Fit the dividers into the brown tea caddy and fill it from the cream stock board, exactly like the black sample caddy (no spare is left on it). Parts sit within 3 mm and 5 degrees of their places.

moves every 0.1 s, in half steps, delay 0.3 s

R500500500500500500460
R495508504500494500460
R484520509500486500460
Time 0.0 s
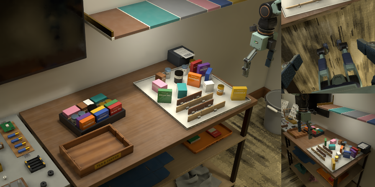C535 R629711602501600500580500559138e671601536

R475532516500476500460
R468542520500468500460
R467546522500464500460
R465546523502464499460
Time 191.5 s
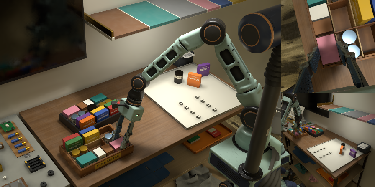C535 R483774557471593478439500579046e568650570

hold
hold
R499484498
R499458498
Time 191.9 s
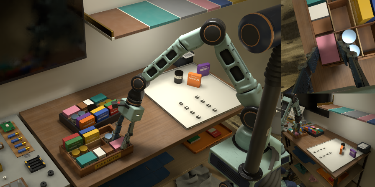C535 R483775557471593478439500579052e568650570

R510438514500502500500
R526434538499508498500
R543448560499514496500
R555470573501516496500
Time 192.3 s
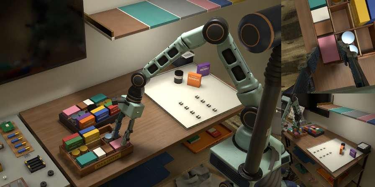C535 R483769557471593478439500579052e570648569

R563488583501518496500
R564496589501520496500
R562498588501520496495
R563498585501520496500
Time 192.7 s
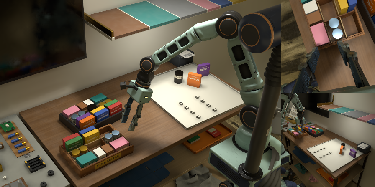C535 R493759571471594482448500585052e582642568

R564496587501520496500
R566496589501520496500
R564496587500520494500
R564496587500522494500
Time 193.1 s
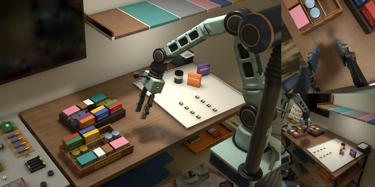C535 R507758590471595486462502592047e590639569

R564498587501522496500
R564498589501520496500
R564496587501520496500
R564496587501520496500
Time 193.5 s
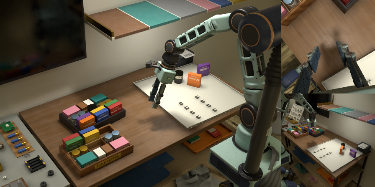C535 R522757610472596491477503597047e596638571

R566496589503522495500
R564498587503522495500
R563498585501520496500e503510524
R564498587501520496500
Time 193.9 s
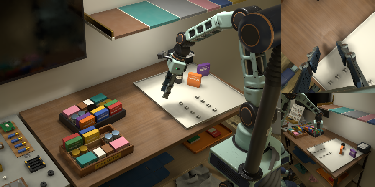C535 R536757629474596495493503600047e599639575

R564496587501520496500
R563496585503520495500
R564496587503522495500
R564496587501522496500
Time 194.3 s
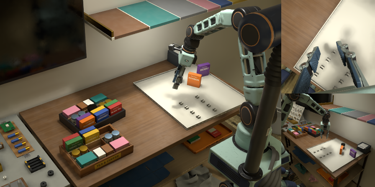C535 R550756649476597499509503600047e601642581

R566496589501520496500
R564498587503520495500
R561500586503520495500
R560504582501518498500
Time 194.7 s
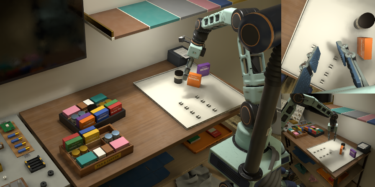C535 R564755668480598503525502597047e602647590

R550514569501516498500
R533524548501512498500
R514522527
R505512511
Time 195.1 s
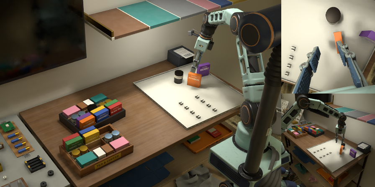C535 R577756686483598506538501592047e604654600

hold
R499500498502500499500
hold
hold
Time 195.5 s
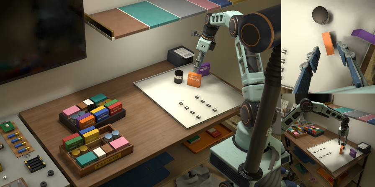C535 R581759691484599507542501591047e605660605

R498518501
R497536503
R495546504
R497544503
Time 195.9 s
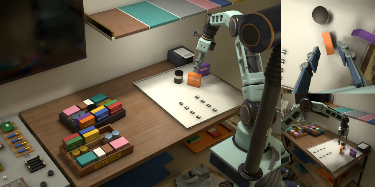C535 R580759691484598507542500591047e605659605

R496538501
R498528501500502500500
R498514501
hold
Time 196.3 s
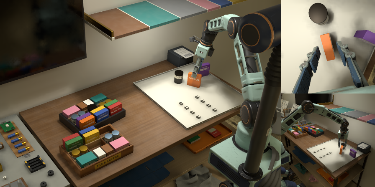C535 R580769692484599507542500591047e604663608

hold
R500498500500500500472
hold
hold
hold
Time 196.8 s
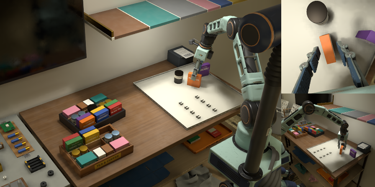C535 R579772692484599507542500591047e604664609

hold
hold
R500496500
R500472500500500500496
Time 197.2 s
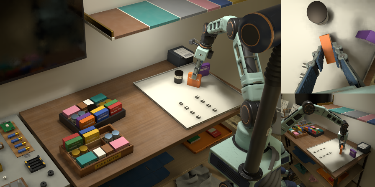C535 R579772692484599507542500591022e604664609

R496446495500498500500
R473444473500492500500
R445458448500486500500
R425474433500482500500
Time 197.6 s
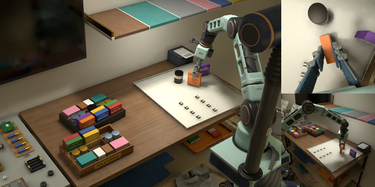C535 R579768692484599507542500591022e604663608

R421488426498480501500
R419496426498478501500
R419496426500478500500
R421496426500478500500
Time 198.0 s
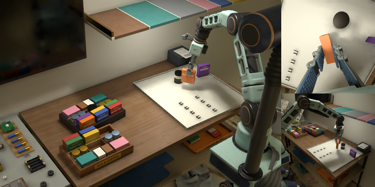C535 R567760680483598506532500595022e601655600

R418496422498478501500
R419494424498478501500
R419494426498478501500
R419496424498478501500
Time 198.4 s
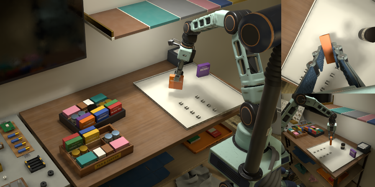C535 R549759663483598503515499599022e596650592

R419498424498478501500
R421496426500478500500
R421494424500478500500
R419494424498478501500
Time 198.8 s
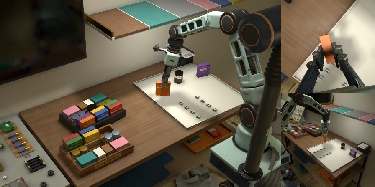C535 R531758647483598499499500600022e591647586

R421496426498478501500
R419498424499478502500
R418496422501478502500e462506478
R419494424500478500500
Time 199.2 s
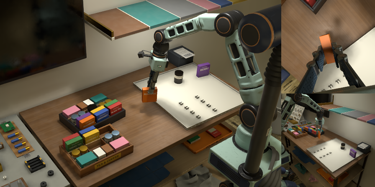C535 R516757632483599497484500599022e585647582

R419496424500478500500
R421496426501480502500
R423496425501480502500
R421496424499478502500
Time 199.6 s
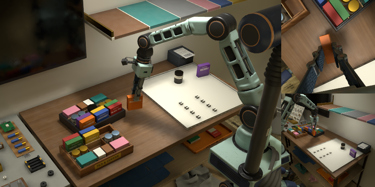C535 R496756613484599494465501594022e577649578

R419496424498478501500
R424500429500480500500
R427506430501482502500
R445518448501486502500
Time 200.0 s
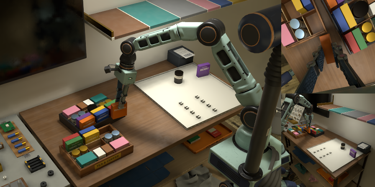C535 R479755596485598491451501587022e567653575

R465526469501492502500
R486520488499496502500
hold
R501500502500500500500
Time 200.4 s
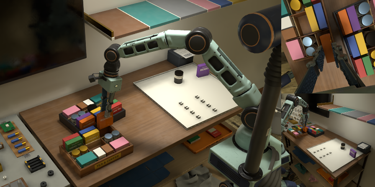C535 R465757583486599489440500580022e556660571

hold
hold
R500510500
R499520498501502498500
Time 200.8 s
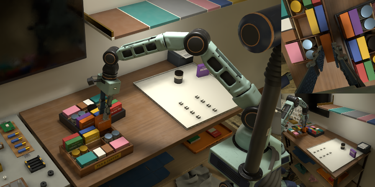C535 R464759583486598489439500580022e555662571

R499532498
R500536500
R501538502
R501532502
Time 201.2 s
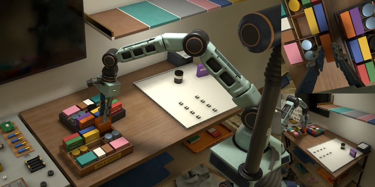C535 R464762582487599489440501580022e554663571

R500520500
hold
hold
R500500500500500500514
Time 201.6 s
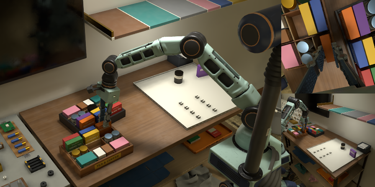C535 R464770582487599490440501580022e552666572

hold
hold
hold
R500496500
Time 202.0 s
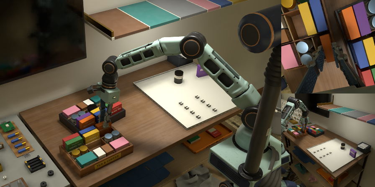C535 R464770582487599490440500580024e552666572

R500472500
R506450505
R529448527501508502500
R554462555501518502500
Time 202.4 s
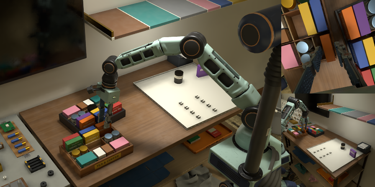C535 R464769582487599490440501580036e552666572

R569478571501524502500
R570492573501526502540
R572496574501528502540
R576496578501528502540
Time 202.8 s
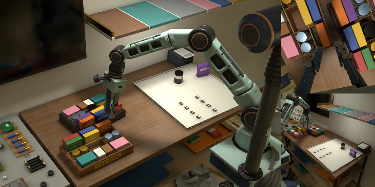C535 R472759591485598492448499585036e559659573

R576496578501528502540
R572498574501526502540
R575498576501528504527
R575496576501528504500
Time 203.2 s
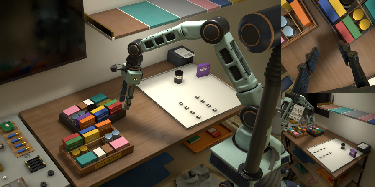C535 R488758607481598496467498594062e571651575

R575496576501530502500
R572498574501530502500
R575498576501530502500
R575496576501530504500
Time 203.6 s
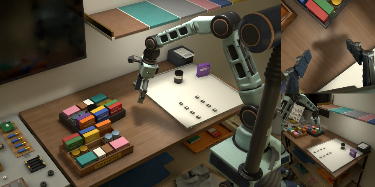C535 R504757624478597501488496599095e581647577

R576498578501530502500
R576498578501530502500
R575496576503530503500
R574496574503530503500
